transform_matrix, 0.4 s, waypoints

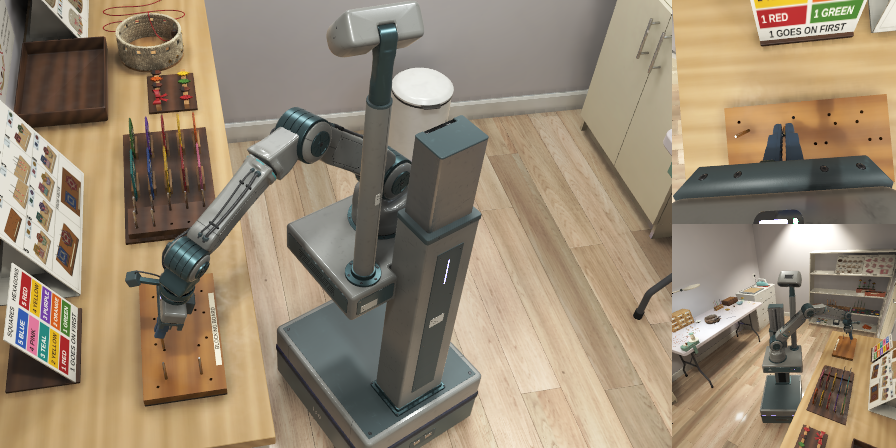R -54 665 95, 14 31 -94, 92 -39 0, 4. Base. Camera -1066 977 1458, 56 -42 -71, -56 -82 4
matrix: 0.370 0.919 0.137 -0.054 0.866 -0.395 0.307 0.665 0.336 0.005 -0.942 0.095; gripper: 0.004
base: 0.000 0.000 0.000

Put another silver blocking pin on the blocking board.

matrix: 0.372 0.919 0.132 -0.054 0.867 -0.395 0.304 0.664 0.332 0.001 -0.943 0.072; gripper: 0.000
